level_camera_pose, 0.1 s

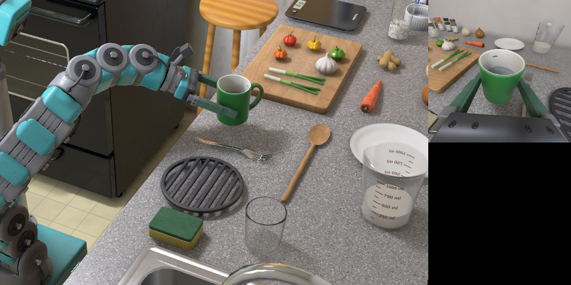R 79 957 1373, 93 37 -5, -7 4 -100, 76. Camera 1947, 2 62 79, 100 -4 0
R520739593593537495493504400076

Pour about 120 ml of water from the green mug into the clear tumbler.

R525736581593535489486507401066
